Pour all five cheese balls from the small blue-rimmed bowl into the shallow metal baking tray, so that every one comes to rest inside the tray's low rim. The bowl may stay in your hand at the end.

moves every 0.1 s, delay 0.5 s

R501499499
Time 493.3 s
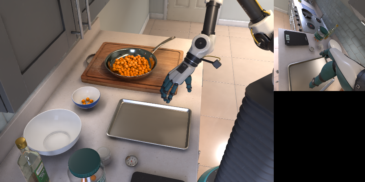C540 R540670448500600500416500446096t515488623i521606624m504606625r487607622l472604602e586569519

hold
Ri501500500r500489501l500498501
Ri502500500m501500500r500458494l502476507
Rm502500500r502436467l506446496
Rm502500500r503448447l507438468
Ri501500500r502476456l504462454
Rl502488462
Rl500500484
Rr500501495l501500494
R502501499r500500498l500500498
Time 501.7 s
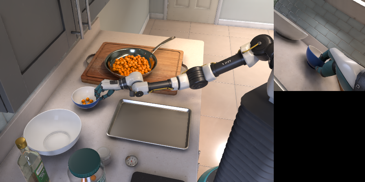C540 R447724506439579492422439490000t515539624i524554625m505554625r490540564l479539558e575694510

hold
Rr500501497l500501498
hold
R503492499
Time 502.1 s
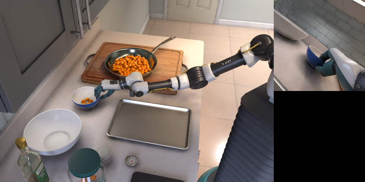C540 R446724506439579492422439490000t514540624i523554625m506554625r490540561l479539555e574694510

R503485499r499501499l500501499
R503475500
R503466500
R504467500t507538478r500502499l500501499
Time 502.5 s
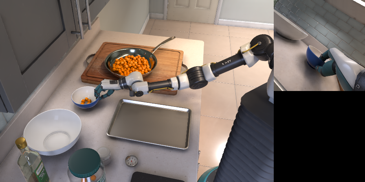C540 R446724506439579492422439490000t515540624i523554625m507554625r490541557l479540552e574694510

R503479499
R503491499
hold
hold
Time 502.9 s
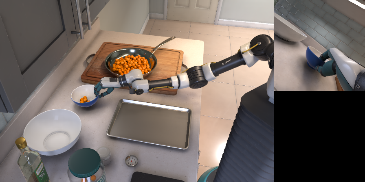C540 R446717506439579493421439490000t515540624i523554625m507554625r490541557l478541551e575694512

hold
hold
R502497500500500502500
hold
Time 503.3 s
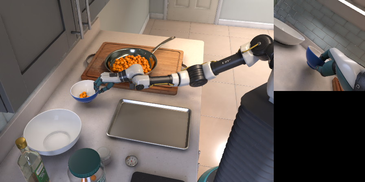C540 R447713506440579492421439490000t515540624i523554625m507554625r490543556l478542551e575694514

hold
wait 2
R512495495499500500500
R522493490499499499500
R533491485498499498500
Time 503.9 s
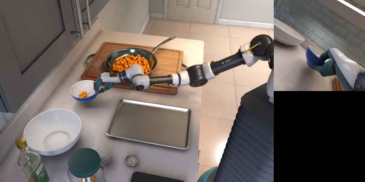C540 R447713506439579492422438490000t515540624i523554625m507554625r490543556l478542551e575694513

R539488482498498497500
R545487479497498496500t508538478m497480487
R549486477496498494500
R553486475495497492500
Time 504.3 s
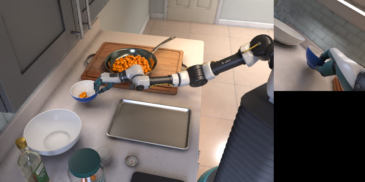C540 R449712505439579492421439491000t515540624i523554625m507554625r490543556l478542551e578696516

R555486473495497491500
R555486473495497491500
R555486473494497490500
R555487474494496488500
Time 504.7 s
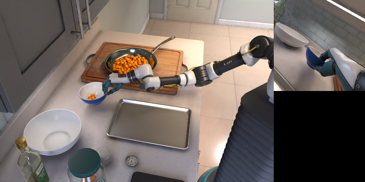C540 R463709498443582489419442491000t515540624i523554625m507554625r490543556l478542551e588702526

R555488474494496487500
R555490474493496486500
R555491473493496485500
R554494473493496483500t506538478i496479489m498482488
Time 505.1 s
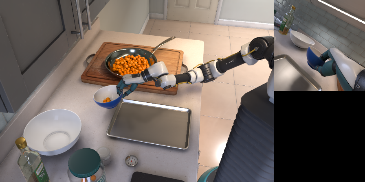C540 R484705488454587481413452492000t516540624i523554625m507554625r490543556l478542551e595703535

R552495474493496482500
R547498477493496481500
R539500480493496480500
R525502486493496479500
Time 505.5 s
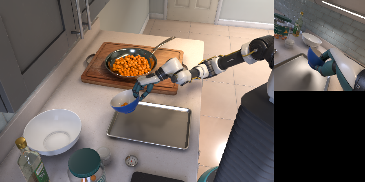C540 R505702478470591472406466491000t516540624i523555625m507553624r490543556l478542551e599700542

R510501492493497479500m499483489
R498501498493499480500
R491500501494500482500
R489498502495500484500t505537479i496477489m499484490
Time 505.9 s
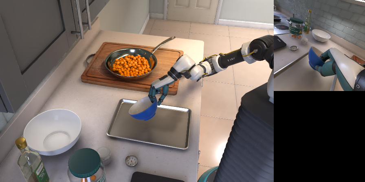C540 R525701468493592462401488489000t517540624i523555625m506552624r490543556l478542551e598698544

R490496502495500486500
R491494501496500488500
R492494502496500489500
R492494502497500490500
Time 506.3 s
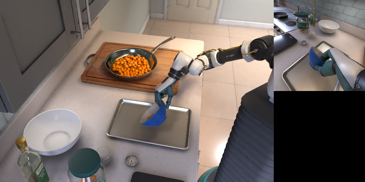C540 R530702466519587454402514486000t517540624i523556625m505552624r490543556l478542551e593690548

R492495502497500490500t503536479i496476487
R492494502497500491500
R493494502497500491500
R493494502497500491500
